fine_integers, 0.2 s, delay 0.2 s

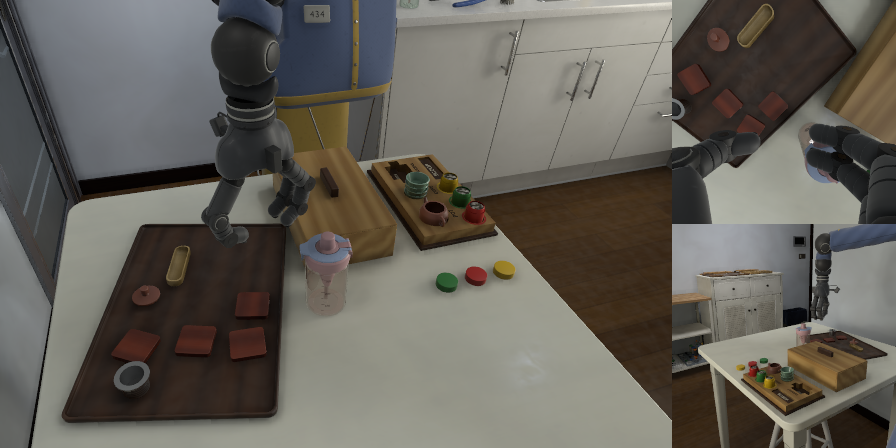R 820 -357 171, 0 1 -100, -41 91 1, 52, tips 0 -38 161, 15 37 163, -15 37 163. Camera 1389 -462 636, -73 29 -62, 34 94 3
81963,-35714,17087,6598,-30709,-209,5199,0,-3777,16117,1517,3672,16323,-1517,3672,16324

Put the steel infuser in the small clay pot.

86575,-44999,15726,6594,-30747,-56,5201,0,-3753,16155,1517,3632,16360,-1517,3662,16334
